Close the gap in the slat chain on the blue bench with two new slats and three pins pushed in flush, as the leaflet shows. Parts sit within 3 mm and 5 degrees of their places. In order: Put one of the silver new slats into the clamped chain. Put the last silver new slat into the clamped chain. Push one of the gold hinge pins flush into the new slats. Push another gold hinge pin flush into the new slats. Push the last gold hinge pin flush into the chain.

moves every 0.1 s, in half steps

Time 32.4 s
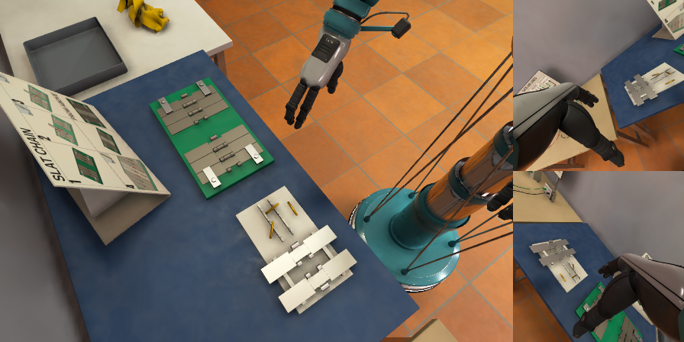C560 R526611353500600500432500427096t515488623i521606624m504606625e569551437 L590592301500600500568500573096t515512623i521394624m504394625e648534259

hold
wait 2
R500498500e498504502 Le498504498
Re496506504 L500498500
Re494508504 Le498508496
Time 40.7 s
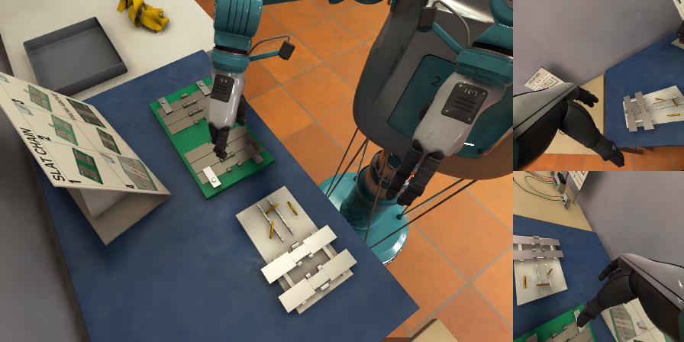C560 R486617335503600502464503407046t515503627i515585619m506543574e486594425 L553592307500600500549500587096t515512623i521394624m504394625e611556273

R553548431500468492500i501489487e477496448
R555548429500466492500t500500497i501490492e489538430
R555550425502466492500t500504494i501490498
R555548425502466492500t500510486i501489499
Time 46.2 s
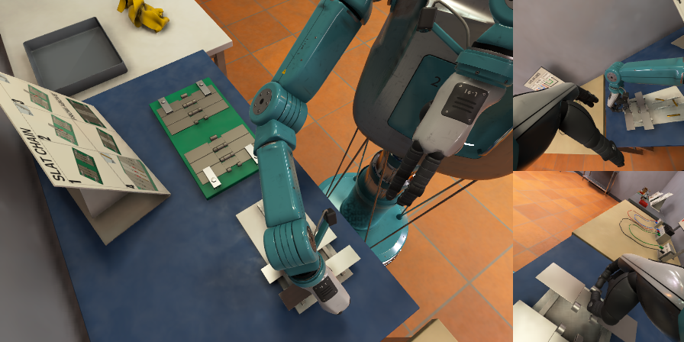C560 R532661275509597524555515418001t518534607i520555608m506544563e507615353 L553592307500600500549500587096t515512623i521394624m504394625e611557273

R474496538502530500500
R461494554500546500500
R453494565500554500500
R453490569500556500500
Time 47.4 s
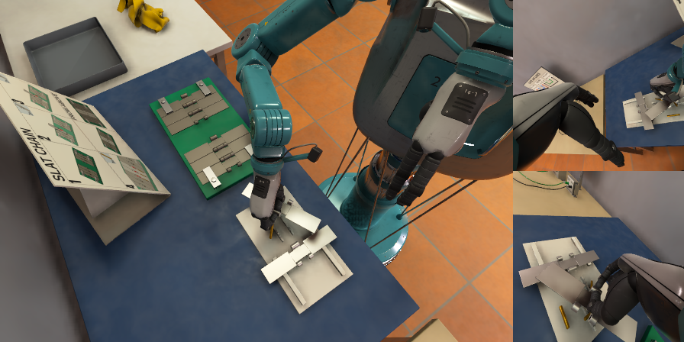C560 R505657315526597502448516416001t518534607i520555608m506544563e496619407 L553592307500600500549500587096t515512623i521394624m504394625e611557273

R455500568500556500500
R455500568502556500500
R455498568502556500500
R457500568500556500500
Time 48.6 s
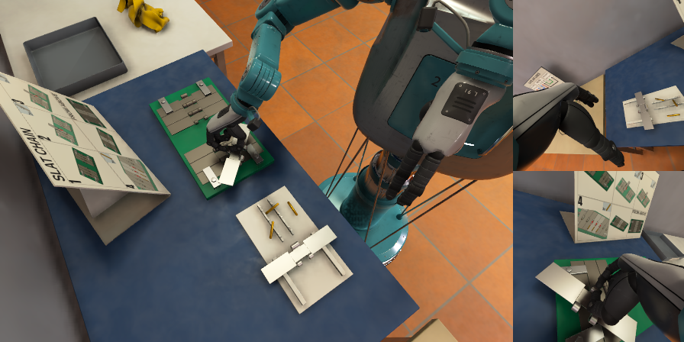C560 R476658358510596475404516524001t518534607i520555608m506545563e511616436 L553592307500600500549500587096t515512623i521394624m504394625e611557273

R457512568502556500500
R459512566500556500500
R459514566500556500500e522516498
R459516564502556500500e516514494
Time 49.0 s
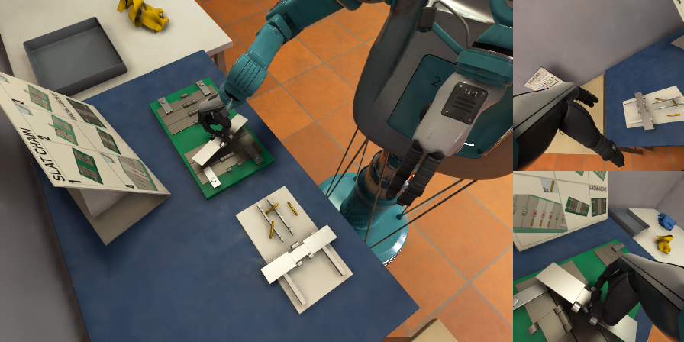C560 R467660373499596473422516561001t518534607i520555608m506545563e517620437 L553592307500600500549500587096t515512623i521394624m504394625e611557273

R465514556502548500500e512514490
R472512544500538500500e508512490
R484510526500524500500e504508494
R494506508
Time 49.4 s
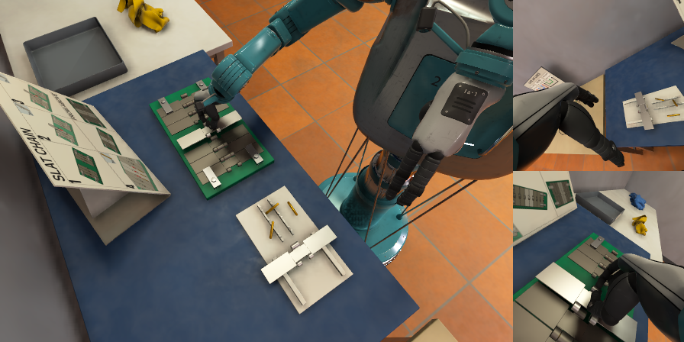C560 R460663383491596475443516580001t518534607i520555608m506545563e519622435 L553592307500600500549500587096t515512623i521394624m504394625e611557273

R498502500
Ri502485490
R500500500
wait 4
R500500500
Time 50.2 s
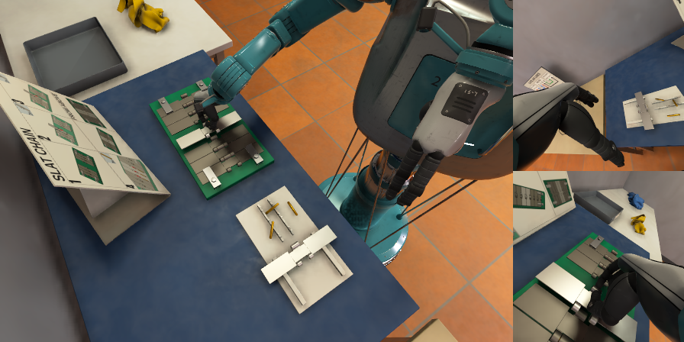C560 R460664383491596475443516581001t518534607i520555608m506545563e519622435 L553592307500600500549500587096t515512623i521394624m504394625e611556273

R500504500500500498500
R500508500
R500512500
R500516502
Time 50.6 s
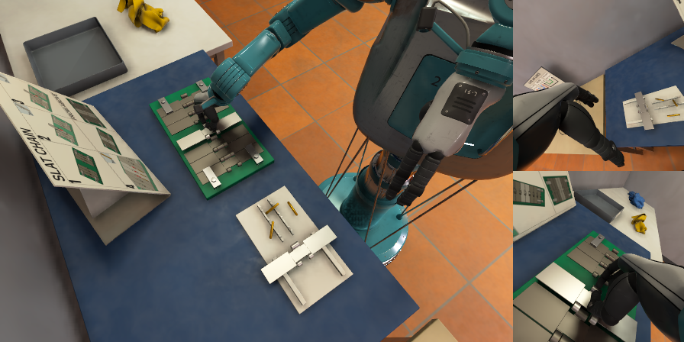C560 R460665383492597475443516581001t518534607i520555608m506545563e519623435 L553592307500600500549500587096t515512623i521394624m504394625e611556273

R500518502
R500514500
R500508498
R500504500
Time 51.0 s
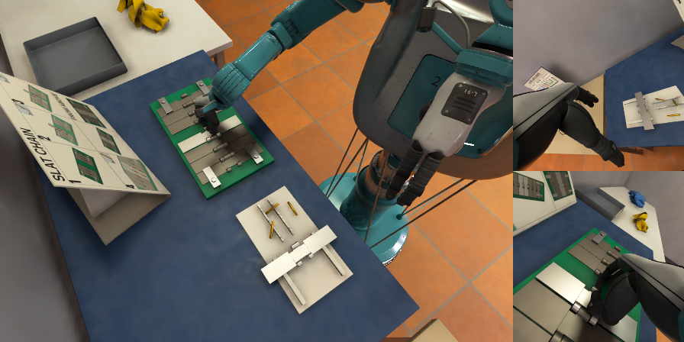C560 R460669383492597475443516581001t518534607i520555608m506545563e520623434 L553592307500600500549500587096t515512623i521394624m504394625e611556273

hold
R502500498
R504500496
hold
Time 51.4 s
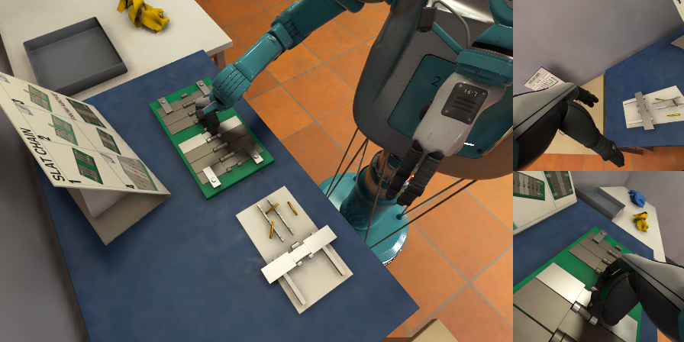C560 R460669382492597475443516581001t518534607i520555608m506545563e520624434 L553592307500600500549500587096t515512623i521394624m504394625e611556273

R500498500
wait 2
R500500502t501509495i501492496
Rt501500500i500499500
R500500500t500499500i500501500
Rt500498500i500502500
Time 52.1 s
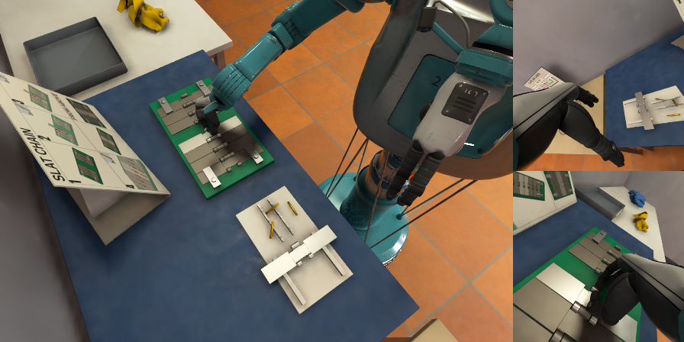C560 R460669382492596475443516581002t519533607i519556609m506545563e520624434 L553592307500600500549500587096t515512623i521394624m504394625e611556273

Rt500497500i500503499
Rt500497500i500503500
Ri500503500m500500501
Rt499501500i499503500m500499505
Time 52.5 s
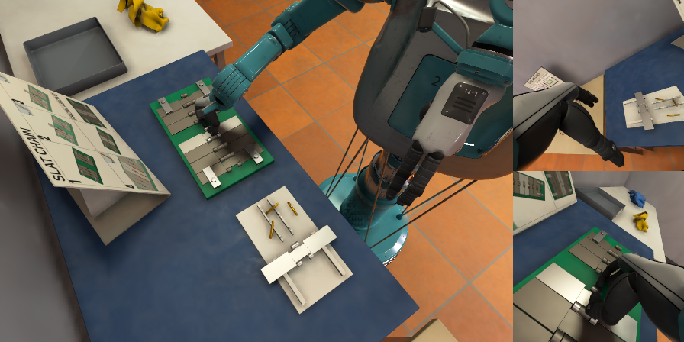C560 R460669382492596475443516581007t518530607i520560608m506545563e520624434 L553592307500600500549500587096t515512623i521394624m504394625e611556273

Rm500498507
R502496498m500498508
R502492498i499500500m500500507
R500488498
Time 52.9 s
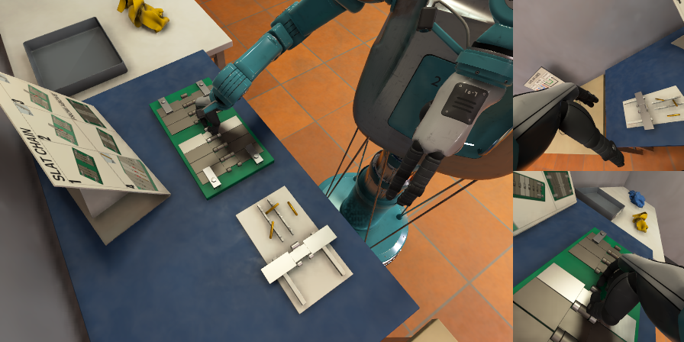C560 R461668382492597475443516581005t518532607i518561608m506543572e520624434 L553592307500600500549500587096t515512623i521394624m504394625e611556273

R504482492500492500500
R514478480502480500500t500501500
R524480466502464502500t500498499i500503499e486480516
R531484452502448502500m500500501
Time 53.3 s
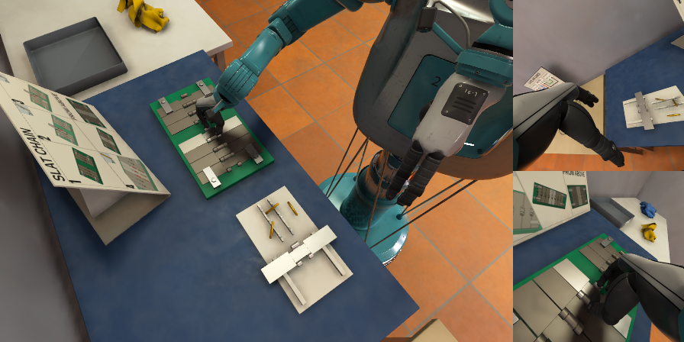C560 R464664377496597475428514568006t518532606i518562608m506544574e518622436 L553592307500600500549500587096t515512623i521394624m504394625e611557273

R537484444502440502500
R539484440502438504500t500499500
R539486440502438504500e476472512
R539488440502438504500e470470508
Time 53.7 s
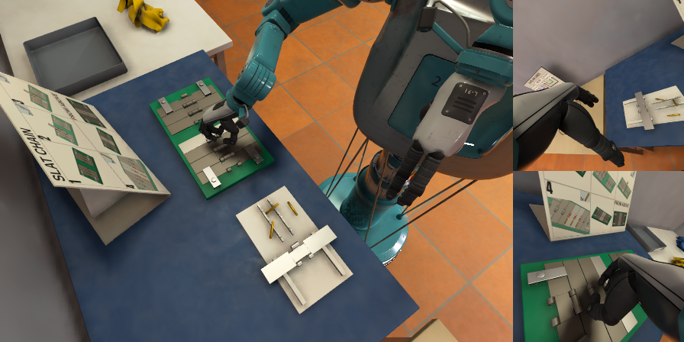C560 R473660364504597478405511529008t518530606i518564607m506544574e514616438 L553592307500600500549500587096t515512623i521394624m504394625e611556273

R539490442500438504500e470472504
R539494440500436504500
R539498440500436504500
R539498440498438502500
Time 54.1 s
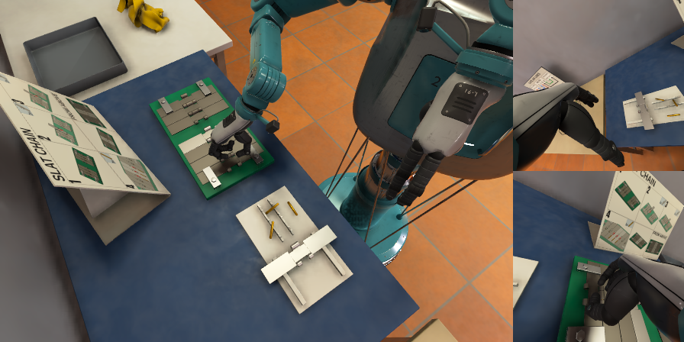C560 R482660351511598482402507482008t518530606i518564607m506544574e507611438 L553592307500600500549500587096t515512623i521394624m504394625e611557273

R539498440496438502500
R539500440496438504500e462474480
R539500440496438504500
R539500438496438502500
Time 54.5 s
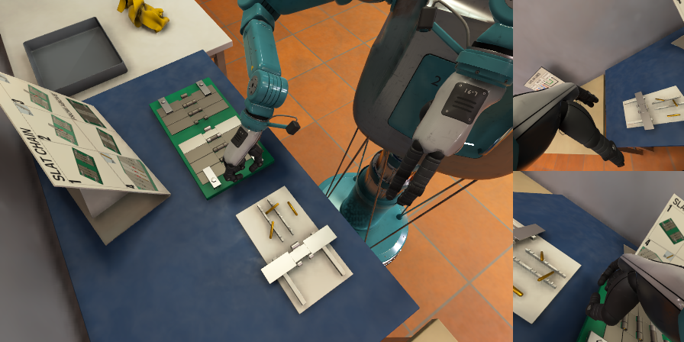C560 R491659338515598486420504440009t518530606i518564607m506544574e499606434 L553592307500600500549500587096t515512623i521394624m504394625e611556273

R539500438496438502500
R537498438496436502500
R537500440496436502500
R537500440496438500500
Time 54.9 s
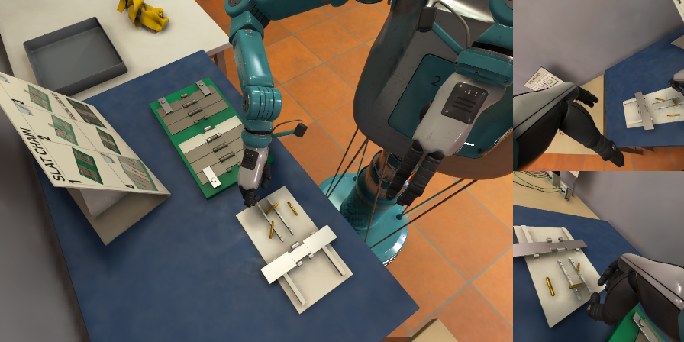C560 R499660325518598493456501410009t518530606i518564607m506544574e492605425 L553592307500600500549500587096t515512623i521394624m504394625e611556273

R539500438494438500500
R539502436494438500500
R539504436494438500500
R539504438494438498500
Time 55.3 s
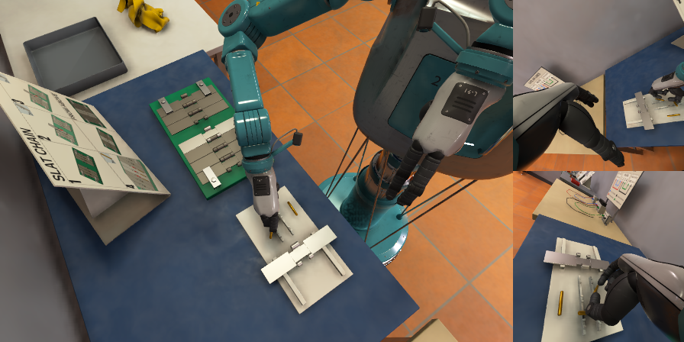C560 R508660312520598498501498400009t518530606i518564607m506544574e489608411 L553592307500600500549500587096t515512623i521394624m504394625e611556273

R539506440496438498500
R539508440496436498500
R537510442494442498500
R531510452496450498500
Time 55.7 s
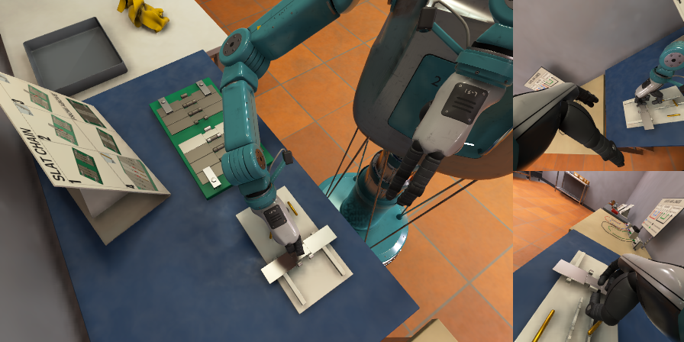C560 R516662300522598504544494410009t518530606i518564607m506544574e490613392 L553592307500600500549500587096t515512623i521394624m504394625e611556273

R522508468498466500500
R512508484498484500500
hold
R500504500
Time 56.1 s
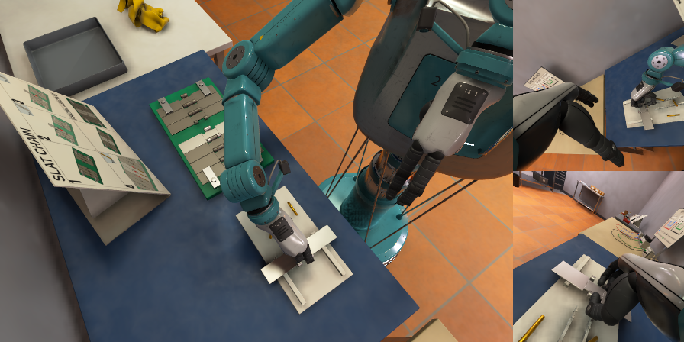C560 R518664297521598506554493416009t518530606i518564607m506544574e492615384 L553592308500600500549500587096t515512623i521394624m504394625e611556273

hold
hold
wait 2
R500508500500498500500
R500516500
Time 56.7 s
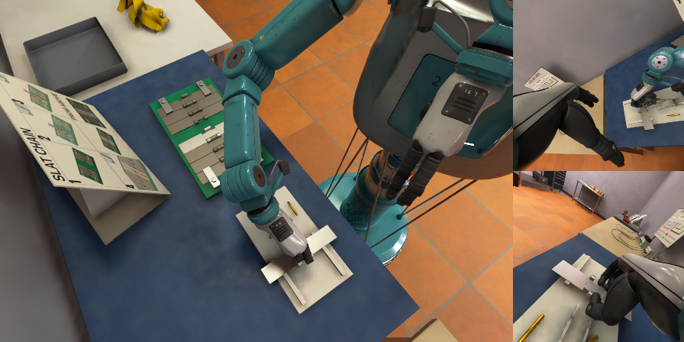C560 R518664297521598506554493416009t518530606i518564607m506544574e492615384 L553592307500600500549500587096t515512623i521394624m504394625e611556273

R500518500
R498518500
R500516498
R500510498
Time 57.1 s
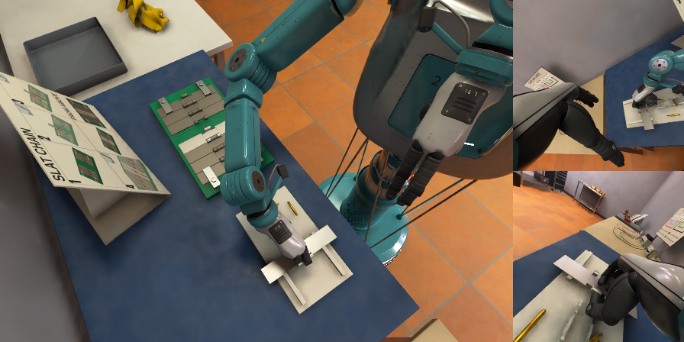C560 R518668297521598506554493416009t518530606i518564607m506544574e493616383 L553592307500600500549500587096t515512623i521394624m504394625e611556273

R500504500
hold
R500500500t500502500i500498500
Rt500505500i500496500
hold
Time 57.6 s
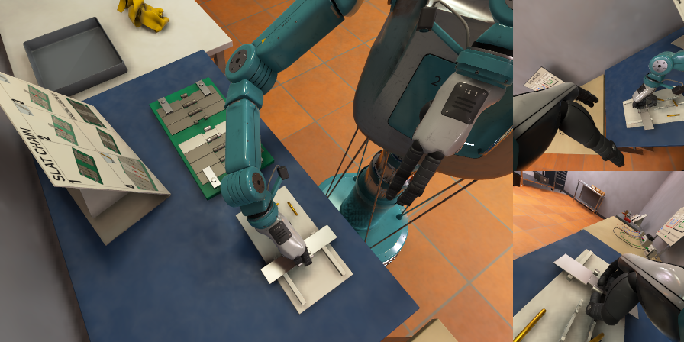C560 R518669297521598506554493416006t518532606i518563607m506544574e493616383 L553592307500600500549500587096t515512623i521394624m504394625e611556273

Ri500496500
Rt500497500i500496500
Ri501496500
Ri501495500
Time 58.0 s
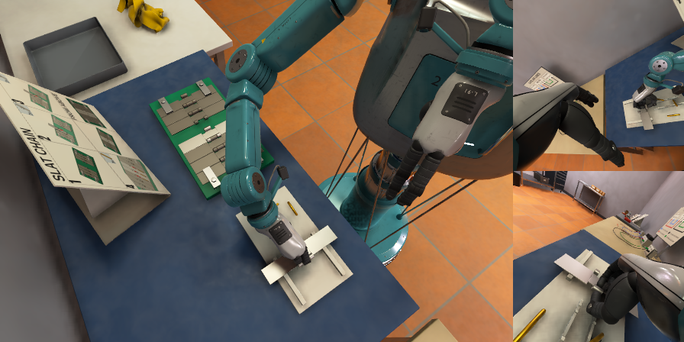C560 R518669296521598506554493416004t518532606i518559608m506544574e493616383 L553592307500600500549500587096t515512623i521394624m504394625e611556273

Rt500499500i500499500
Rt501506497i501495497m500500498
Rt502513494i502491493m500500497
Rt502517492i503487491m500500497
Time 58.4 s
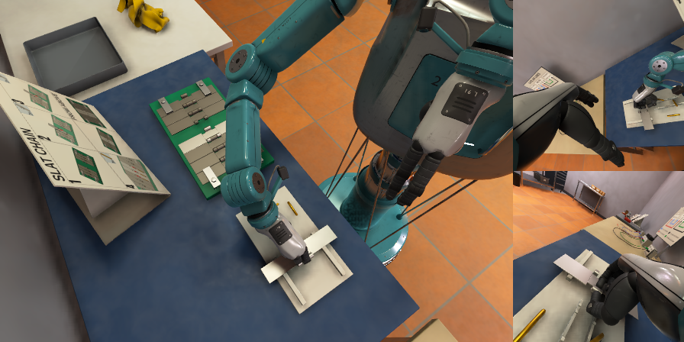C560 R518669296521598506554493416001t518533605i519556607m506544573e493616383 L553592307500600500549500587096t515512623i521394624m504394625e611556273

Rt501515493m500500497
Rt501516492i502485491m500500497
R500496500m500500497
R500492500m500500497
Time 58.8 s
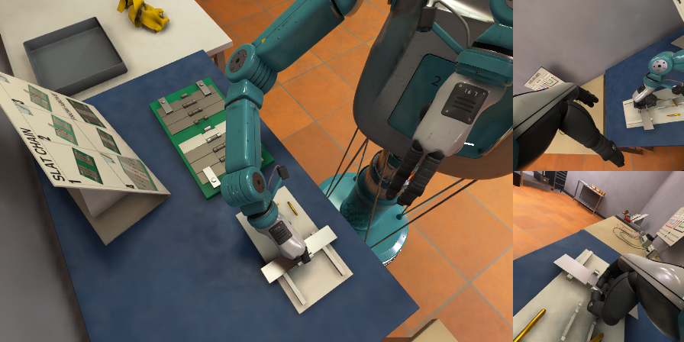C560 R518669297521598506554493416000t518534606i519556608m506544569e493616383 L553592307500600500549500587096t515512623i521394624m504394625e611556273

R500484500i503485490m500500497
R500478500
R500472500m500500497
R500470500
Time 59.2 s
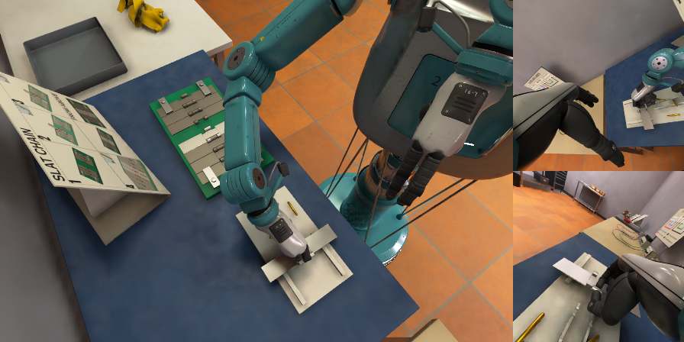C560 R518664297521598506554493416000t518535606i518556608m506544566e492615384 L553592307500600500549500587096t515512623i521394624m504394625e611556273

R500476500
R500484500i504484489m500501498
hold
R500496498
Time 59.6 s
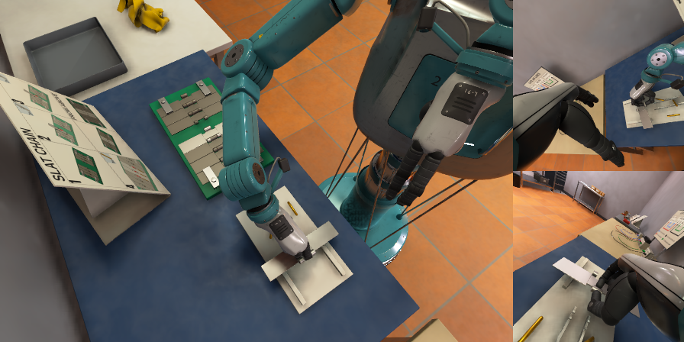C560 R518661297521598506554493416001t518535606i518556608m506545563e491614384 L553592307500600500549500587096t515512623i521394624m504394625e611556273

hold
hold
R494498510
R484498522
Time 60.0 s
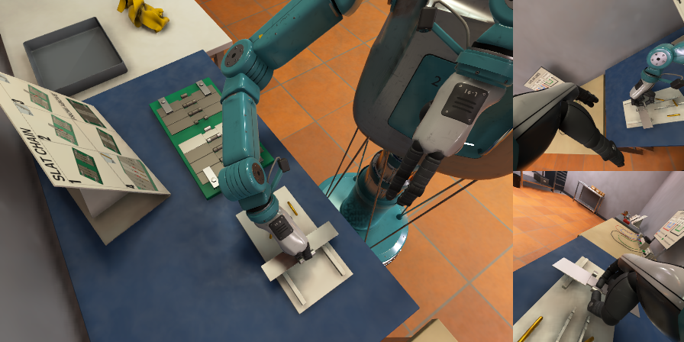C560 R518661297521598506554493416001t518535606i518556609m506545563e491614384 L553592307500600500549500587096t515512623i521394624m504394625e611556273

R468496544502500500500
R455492564
R449488575502500500500
R447486579504500500500
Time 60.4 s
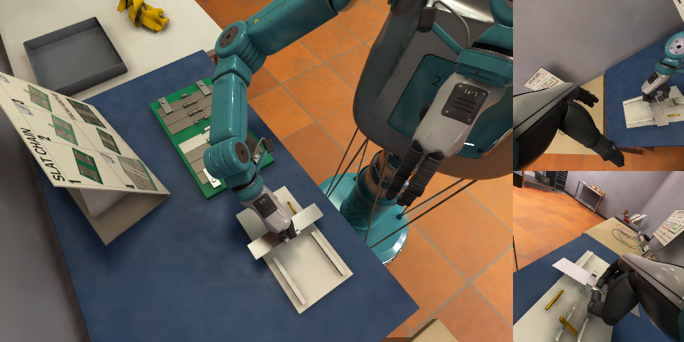C560 R509659310521598507554494416001t518535606i518556609m506545563e487609396 L553592307500600500549500587096t515512623i521394624m504394625e611556273

R447488579
R447490577504500498500
R445494577
R445498579504498500500
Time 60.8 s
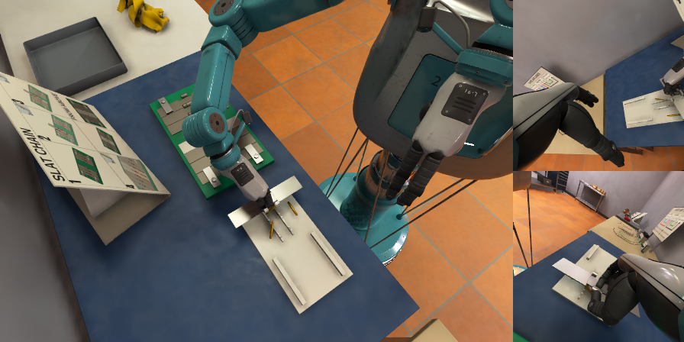C560 R498657326522597509554496416001t518535606i518556609m506545563e484601410 L553592307500600500549500587096t515512623i521394624m504394625e611556273

R445500579504498500500
R447498579504500500500
R447498579504500500500
R445500579504500500500
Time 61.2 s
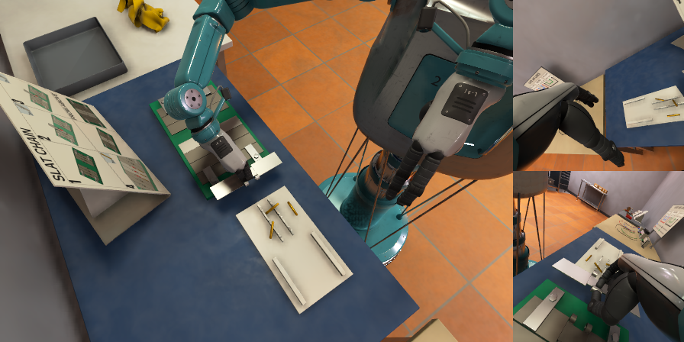C560 R486657344521597511554498416001t518535606i518556609m506545563e483590420 L553592307500600500549500587096t515512623i521394624m504394625e611556273

R445500577504500498500
R447500577504500498500
R447500579504500500500
R445502579504500500500
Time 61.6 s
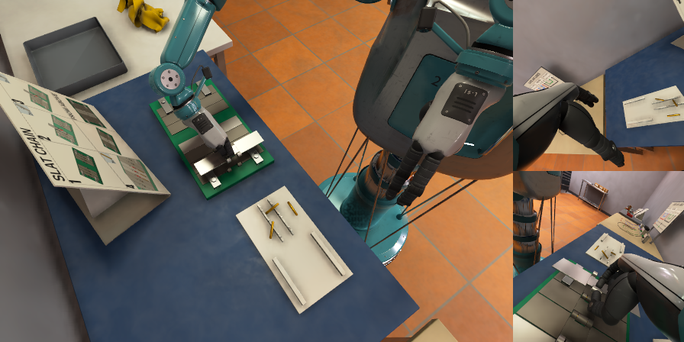C560 R474657361522597513554499416001t518535606i518556609m506545563e482579425 L553592307500600500549500587096t515512623i521394624m504394625e611556273

R445506579504500500500
R447508579504500500500
R447512579504500500500
R447514577504500500500
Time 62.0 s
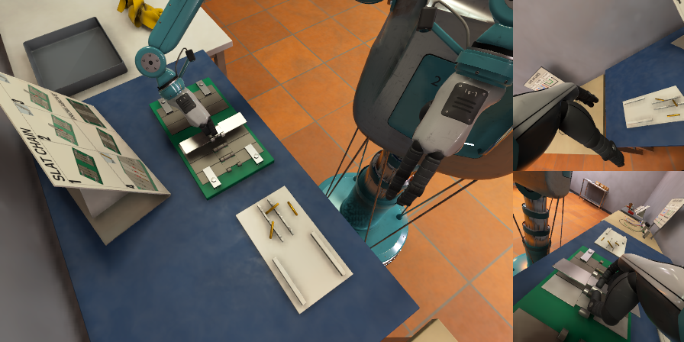C560 R462659378522596515554501416001t518535606i518556609m506545563e482576426 L553592307500600500549500587096t515512623i521394624m504394625e611556273

R455514566504500500500
R465512552
R480510530i504484487
R492506510
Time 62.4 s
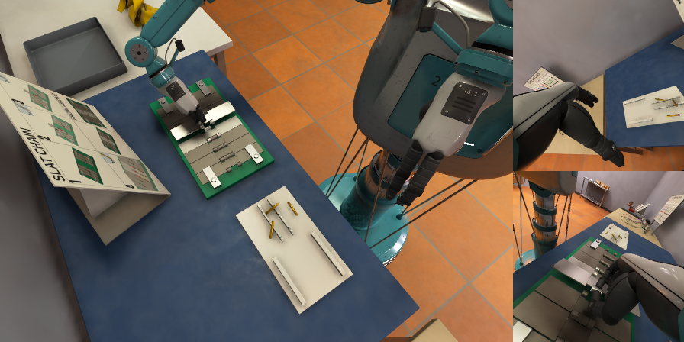C560 R455662389522596516554502416001t518535606i518556609m506545563e483581426 L553592307500600500549500587096t515512623i521394624m504394625e611556273

R498504502
R500502500502500500500
R500500500
hold
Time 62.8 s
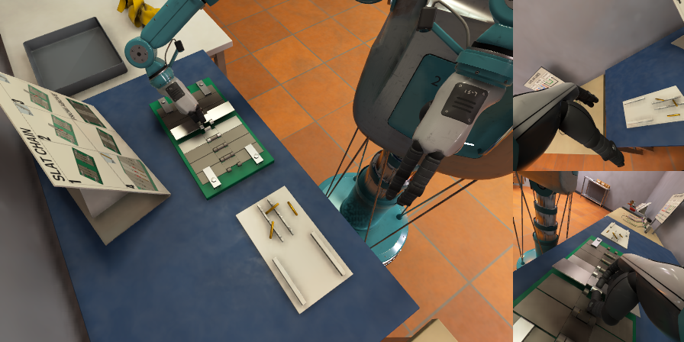C560 R455663390522596517554503416001t518535606i518556608m506545563e483583426 L553592307500600500549500587096t515512623i521394624m504394625e611556273

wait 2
R500500498
R500502498
R500504498
R500510498502500498500
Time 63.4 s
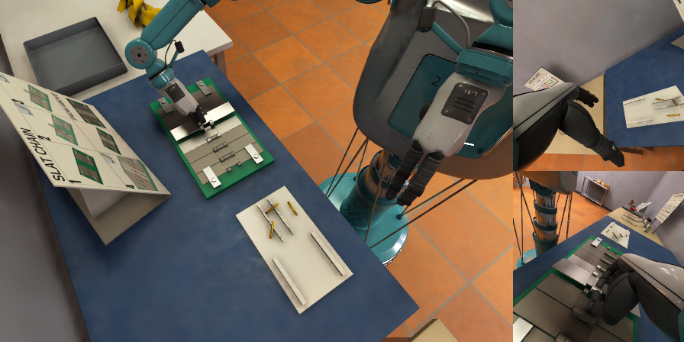C560 R455663389522596517554503416001t518535606i518556608m506545563e483583426 L553592307500600500549500587096t515512623i521394624m504394625e611556273

R502514498
R500518498
R500518500
R500516500
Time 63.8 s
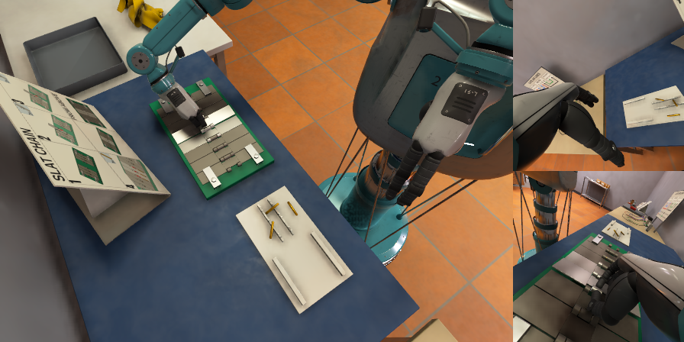C560 R455667389523596518554503416001t518535606i518556608m506545563e484588424 L553592307500600500549500587096t515512623i521394624m504394625e611556273

R500510500
R500506500
hold
hold
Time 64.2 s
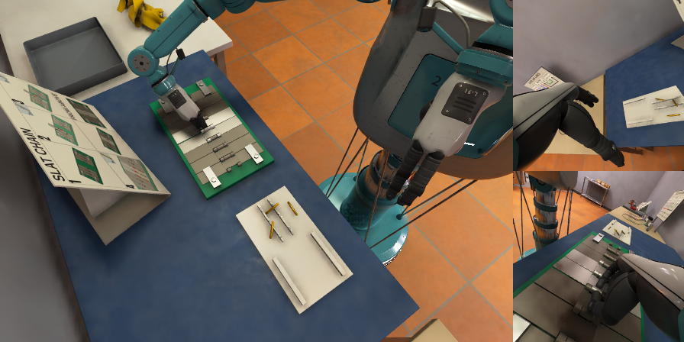C560 R455668389523596518554502416001t518534607i519556608m506545563e484589423 L553592307500600500549500587096t515512623i521394624m504394625e611556273

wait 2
Rt501508496i502492495
R502498498t500501500i500499500
R502492498t500499500i500501500
R500488500t499498500i499502500
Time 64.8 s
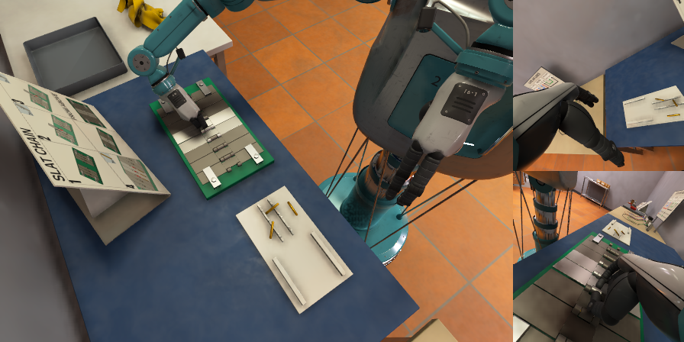C560 R455667389523596518554503416002t518533607i519556608m506545563e484589424 L553592307500600500549500587096t515512623i521394624m504394625e611556273

R500486500t500497500i500503499
R504488498t500498500i499505500m500499503
R512484484500500496500t501500500m500500506
R524482466500502494500t500501500m500500506
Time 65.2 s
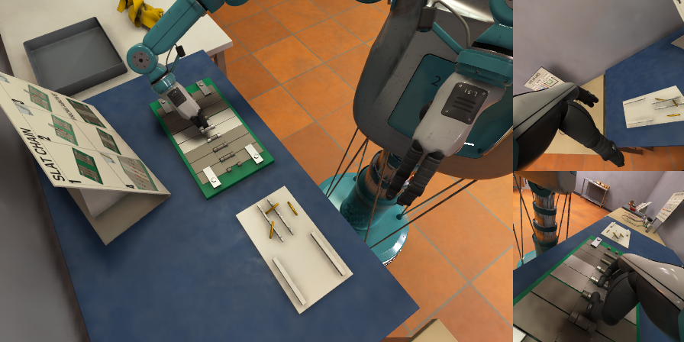C560 R457664386525595518554502416006t518532607i518561608m506544567e483586425 L553592308500600500549500587096t515512623i521394624m504394625e611556273

R539480446500502490500m500500506
R551478431500502488500m500500502e496492496
R555480423500502488500m500500502e496500492
R555486421498502486500m500500502e498516486
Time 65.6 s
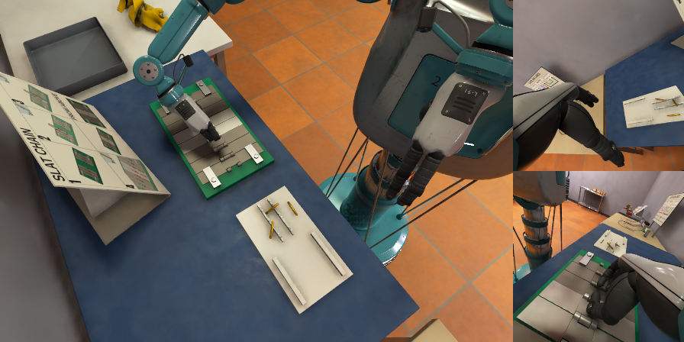C560 R468660372533593518553498415005t518532607i518562608m506544571e483584424 L553592307500600500549500587096t515512623i521394624m504394625e611556273

R557494421498502486500e502534482
R555498423498502486500m500500502e504540476
R555500423498502486500m500500502
R555500423500500488500
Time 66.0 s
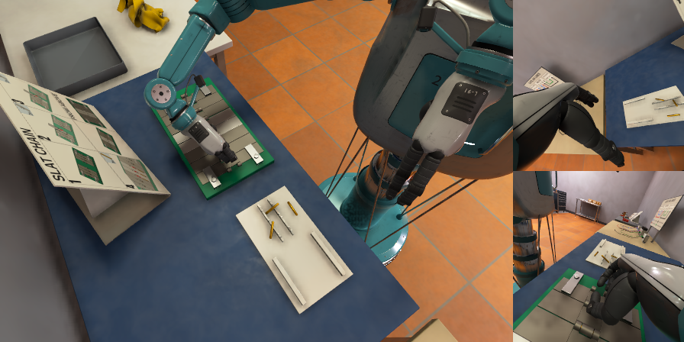C560 R480659355542589517551492415005t518532607i518562608m506544573e483592419 L553592308500600500549500587096t515512623i521394624m504394625e611556273

R555502421500500488500
R557502421498502486500m500500501
R557506423498502486500
R557510425498500488500
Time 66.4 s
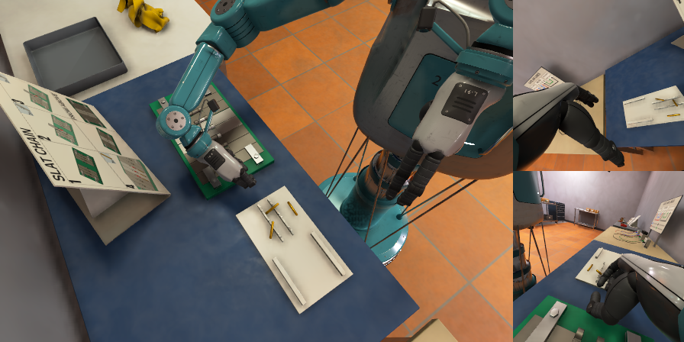C560 R493660338551585516550486415005t518532607i518562608m506544574e485602410 L553592308500600500549500587096t515512623i521394624m504394625e611556273

R555518423498500488500
R553526425498500488500
R547526433498500488500
R539520448500500492500
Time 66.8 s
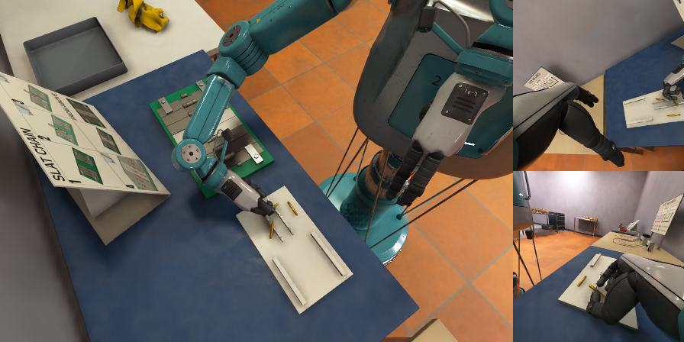C560 R504665323558580516549481415005t518532607i518562608m506544574e489612397 L553592307500600500549500587096t515512623i521394624m504394625e611556273

R524514470500502496500
R508508488
R500506498
hold
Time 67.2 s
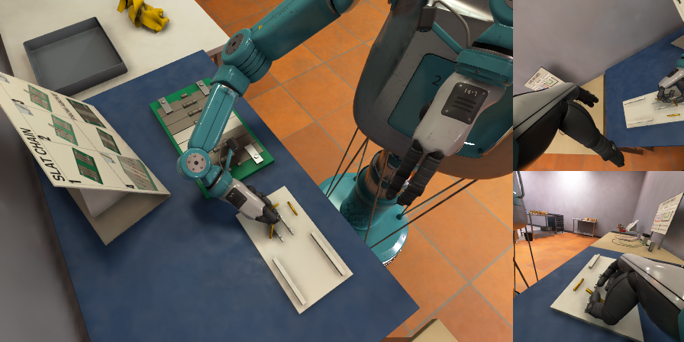C560 R506666320559579515548481415005t518532607i518562608m506544574e491614393 L553592308500600500549500587096t515512623i521394624m504394625e611556273

hold
hold
hold
R500506500502496506500
R498510500506494510500
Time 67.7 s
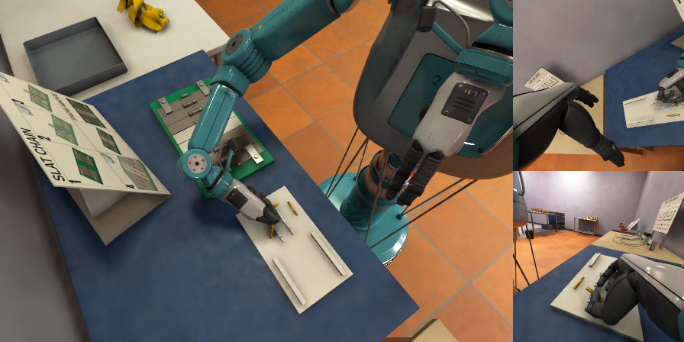C560 R506667320557581517550483415005t518532607i518562608m506544574e491614393 L553592308500600500549500587096t515512623i521394624m504394625e611556273

R498514500506496510500
R500514500502498506500
R500512500
R500508500500500502500
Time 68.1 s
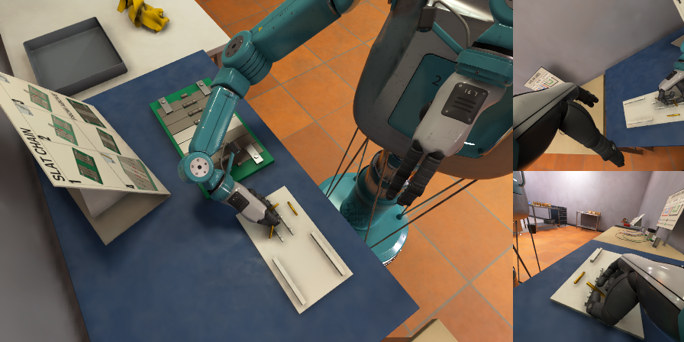C560 R505670320553582520552486416005t518532607i518562608m506544574e491614391 L553592307500600500549500587096t515512623i521394624m504394625e611556273

R500504500
hold
hold
Rt500505500i501495500
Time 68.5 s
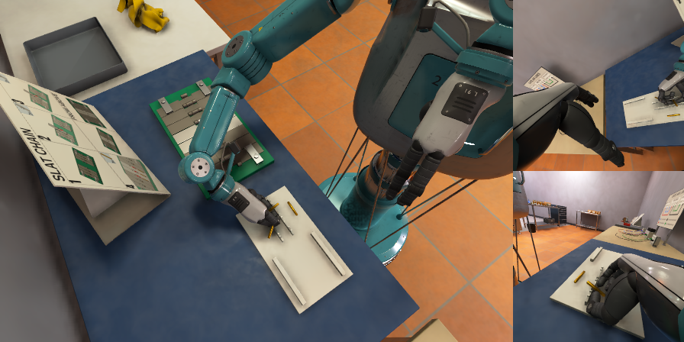C560 R505670320553583520552487416005t518532607i518562608m506544574e491614391 L553592307500600500549500587096t515512623i521394624m504394625e611556273

hold
Ri501495500
Ri500495500
Ri500495500
